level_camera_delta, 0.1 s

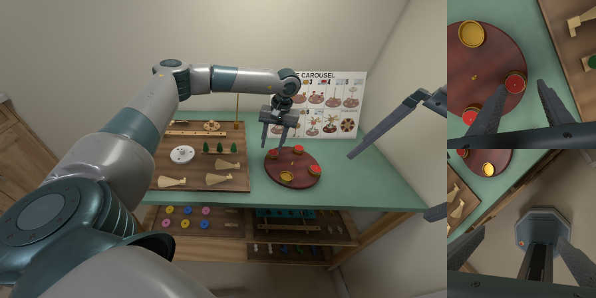R 290 255 192, -26 96 8, 60 22 -77, 128. L 191 490 541, 0 100 0, -95 0 31, 55. Base. Head 40 43. Camera 564, 0 68 73, 100 0 0

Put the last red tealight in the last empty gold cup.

R499500500500500500500 L444484526500500500500 B500500500
